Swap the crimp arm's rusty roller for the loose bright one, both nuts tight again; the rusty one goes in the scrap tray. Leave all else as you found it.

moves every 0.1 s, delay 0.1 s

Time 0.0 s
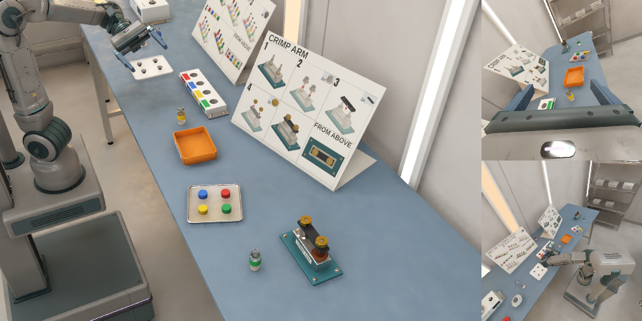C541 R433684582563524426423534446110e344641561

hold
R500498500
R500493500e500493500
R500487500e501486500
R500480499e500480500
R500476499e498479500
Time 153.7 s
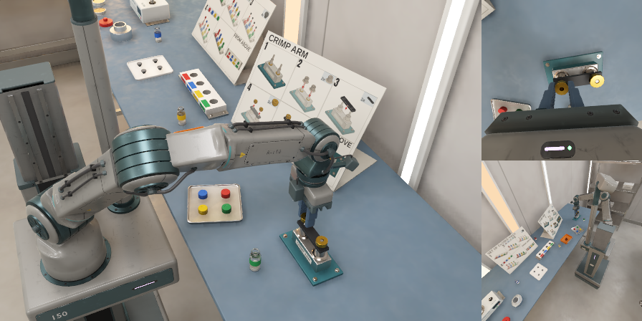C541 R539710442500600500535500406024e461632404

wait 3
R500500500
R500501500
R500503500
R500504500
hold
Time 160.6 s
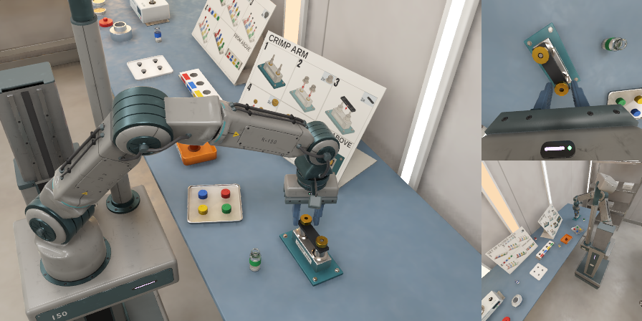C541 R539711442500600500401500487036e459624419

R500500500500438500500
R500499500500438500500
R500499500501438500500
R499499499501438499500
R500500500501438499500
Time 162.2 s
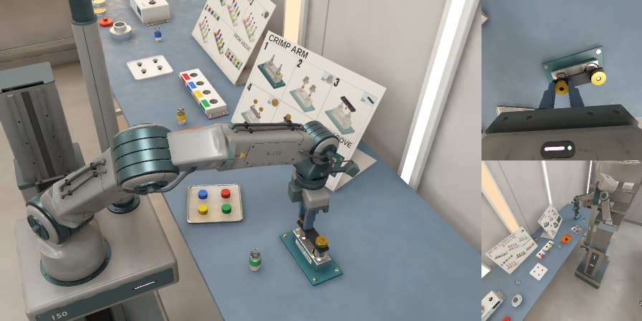C541 R538712442500600500501500400024e461630407

R500501500500562501500
R500501500499562501500
R500501500499562501500
R500501499499562501500
R500502499499562501500
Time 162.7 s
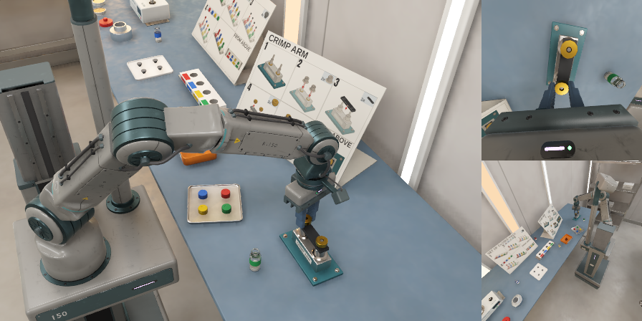C541 R539711442500600500416501446024e459626414

R500502499499562501500
R499502499499562501500
R499502499499562501500
R499502499499562502500
R499502499499562502500
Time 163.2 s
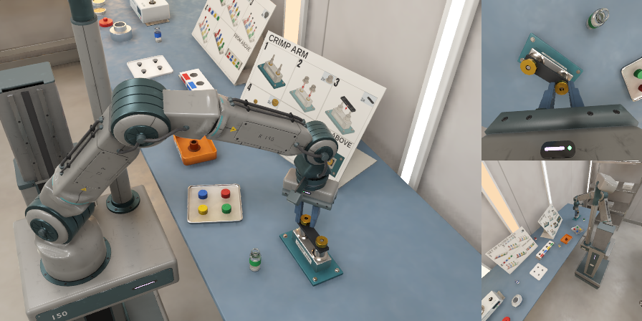C541 R539711442501600500415501552024e458622423

R499502499499562502500
R499502499499562501500
R499502500499562501500
R499503500500562501500
R499503500499562501500
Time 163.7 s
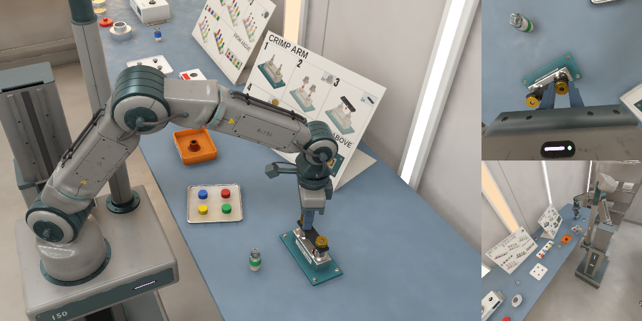C541 R539711442501600500510500599024e457621431

R499503500499562501500
R499503500499561501500
R499503500499561501500
R499503500499562501500
R499503500499562501500
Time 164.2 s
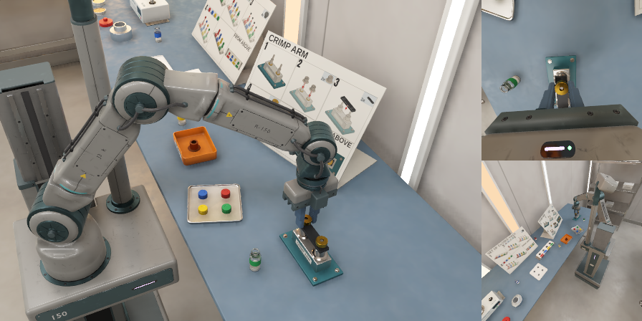C541 R539711442501600500594499534024e457620438

R499503500499562501500
R500503500499562501500
R500503500499562501500
R500503500499562501500
R500503500499558501500
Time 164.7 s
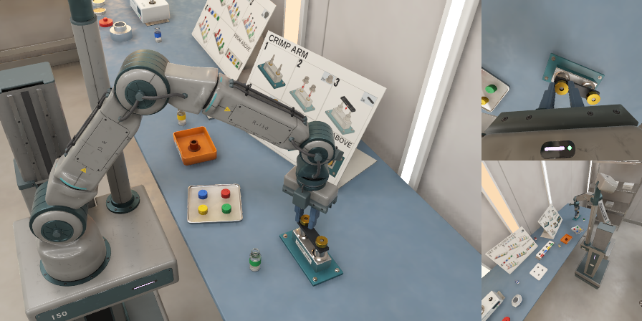C541 R539711442501600500571499430024e457621445

R500503500500537501500
R500503500500514501500
hold
hold
R500503500500499501512
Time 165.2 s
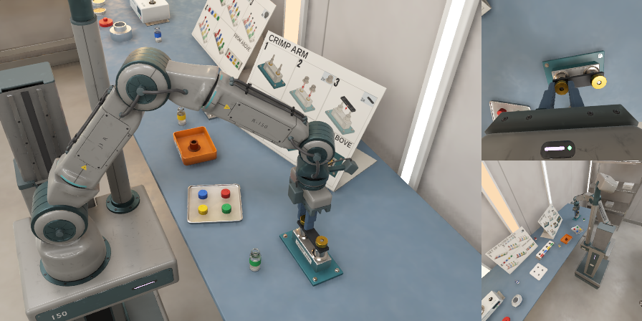C541 R539711442501600500534500406024e457621449

hold
hold
R500500500
R500500500500496500500
R500500500500475500500
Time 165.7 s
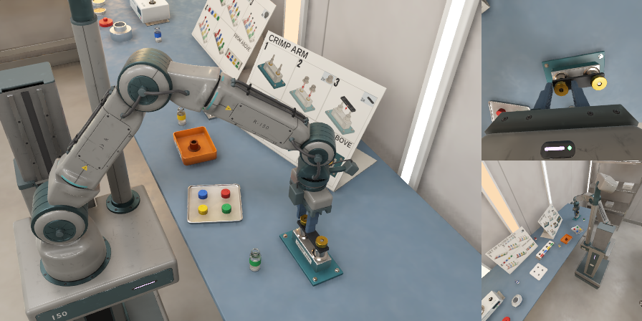C541 R539712442500600500535500406036e457622449

R499500500501452500500
R499500500501440500500
R500500500501438500500
R500500501501438500500
R500500500501438500500
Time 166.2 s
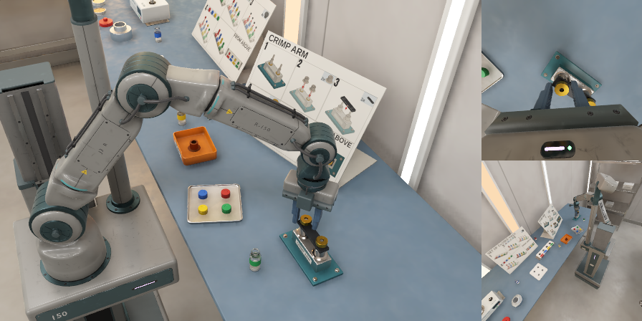C541 R539712442500600500595500470036e457621443

R500500500501438499500e500499490
R500500500501438500500
R500499500501438500500
R500500499501438500500
R499500500501438500500
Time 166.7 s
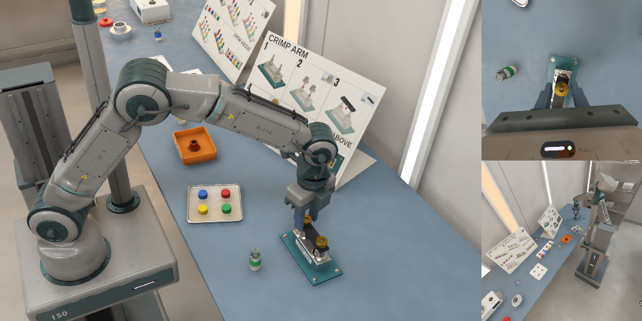C541 R539712442500600500569500573036e457621437

R499500501501438500500
R500499500501439500500
R500499499501439500500
R500500500501438499500
R500500500501438499500
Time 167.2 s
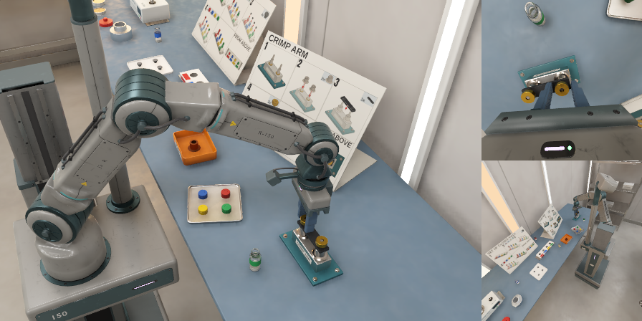C541 R539712442500600500465500594036e458622429

R499500500500438500500
R500499500500438500500
R500499500501438500500
R500499499501438500500
R499500500501438499500
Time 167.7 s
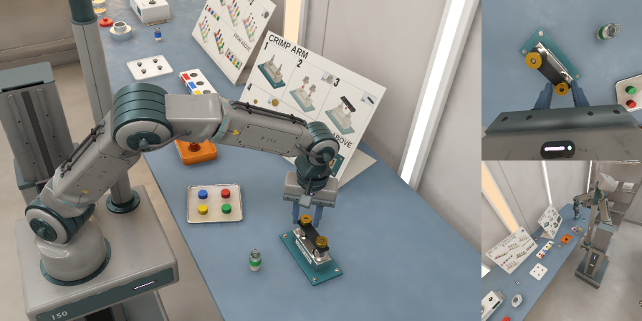C541 R539712442500600500400500497036e459624419

R500500500501438499500
R500500500500438499500
R500500500500439500500
R499500501500439500500
R500499500501438500500
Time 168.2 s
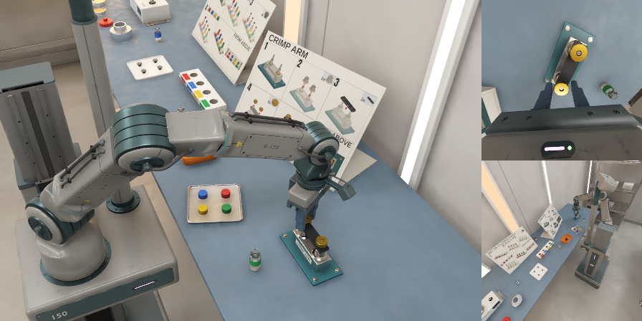C541 R538712442500600499449499414036e460627412

R500499499501438500500e503510484
R500499499501442499500
R500500500500463499500
R500500500500486500464
hold
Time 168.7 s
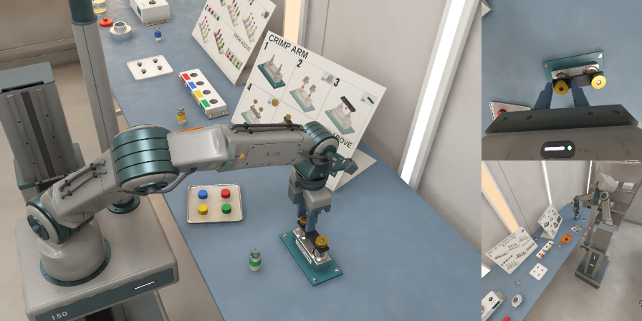C541 R539712441500600500535500406036e461632405

hold
hold
hold
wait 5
R500500500500525500500
R500500500500550500500
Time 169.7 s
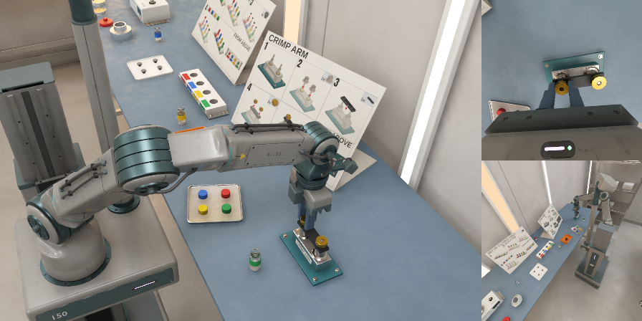C541 R539712442500600500532500405024e461632404

R500501500500561501500
R500501499500561501500
R500501499499562501500
R500501499499562501500
R500501499499562501500
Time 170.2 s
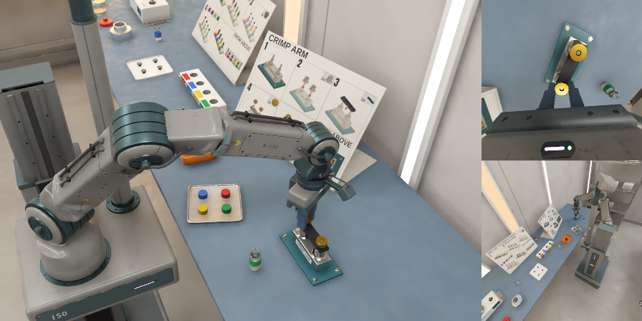C541 R539712442500600500430500428024e459627413

R500501499499562501500
R500502499499562501500
R500502499499562501500
R500502499499562501500
R500502499499562502500
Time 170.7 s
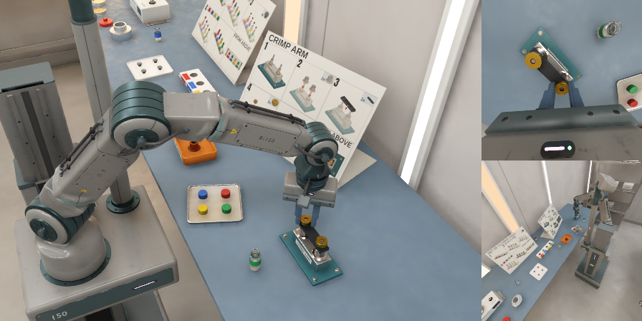C541 R539712442501600501405501532024e458623422

R500502499499562502500
R500502499499562502500
R500502499499562501500
R499502499499562501500
R499502499499561501500
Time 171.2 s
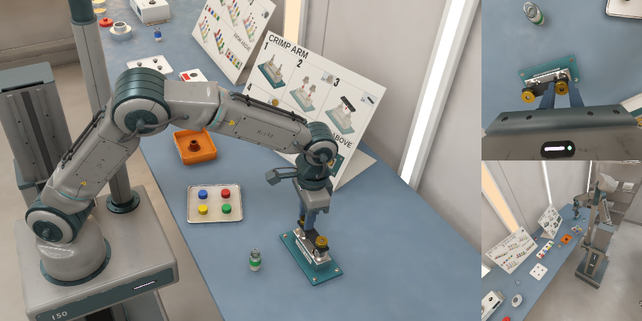C541 R539711442501600500499500600024e457621431

R500503499499561501500
R500503499499562501500
R500503499499562501500
R500503499499562501500
R500503499499562501500
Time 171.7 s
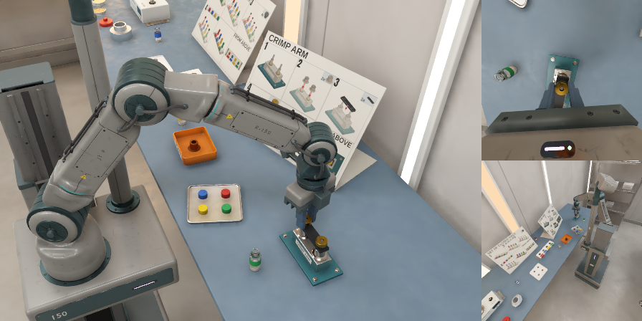C541 R539711442501600501584499555024e457621437

R500503499499562501500
R500503499499562501500
R500503499499562501500
R500503499499562502500
R500503499499562502500
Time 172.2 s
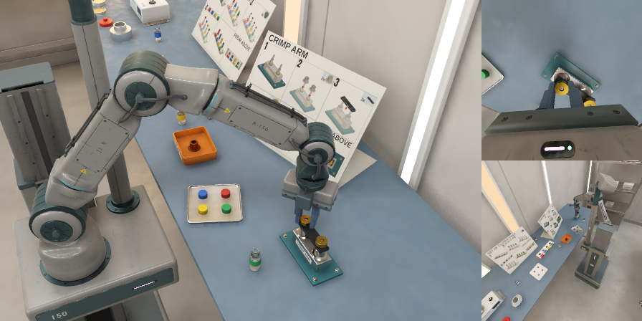C541 R539711442501600501585499448024e457621444

R500503499499558501500
R501503499499537501500
R501503499499514501500
hold
hold
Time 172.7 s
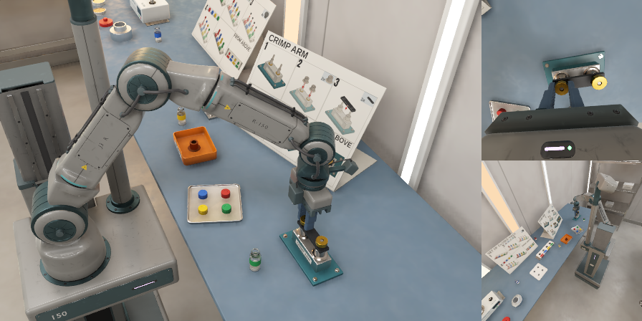C541 R539711442500600500535500406024e457622449

R501503499500500500512
hold
hold
hold
R499501500500495501500
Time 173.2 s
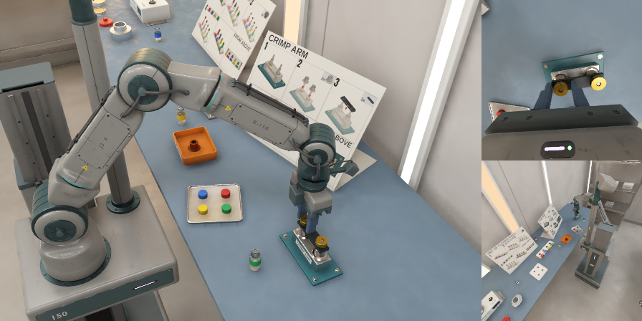C541 R539712442501600500534500406036e457622449

R499501500500474501500
R500501501500452500500
R500501501501440500500
R500501501501437500500
R500501501501437500500
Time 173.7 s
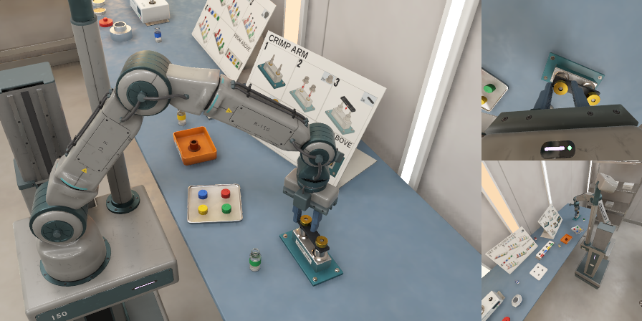C541 R539712441500600500586500448036e457621445

R500501502501438500500
R500501502501438500500
R500501501501438500500
R500500500501438500500
R500499499501438500500
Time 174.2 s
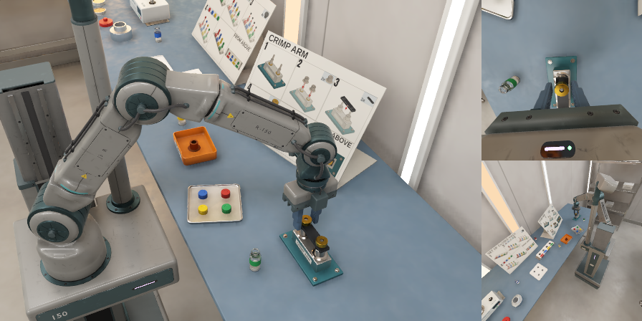C541 R539712442500600499583500555036e457621438

R500499500501438500500
R499500499501438500500
R503499498501437499500
R508499498501437498500e502502489
R512499502501437497500
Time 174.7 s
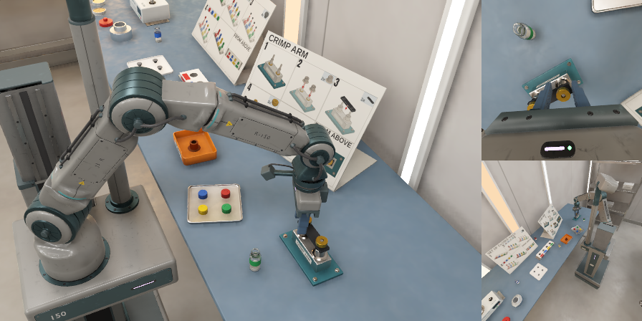C541 R535713441497600500488499599037e457621430

R515499505502436495500
R518499508503435495500
R521499513504434494500
R522500517505434494500
R504502503502436497500
